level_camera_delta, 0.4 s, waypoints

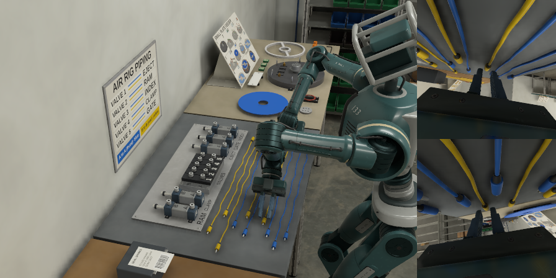R 335 1102 1867, 23 64 73, -95 -1 31, 19. L 163 1101 1312, -22 64 -74, 96 -1 -29, 19. Base. Camera 1129, -1 52 85, 100 2 0

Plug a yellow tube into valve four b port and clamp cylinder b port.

R499512500500499500500 L500512500500500500500 B500500500
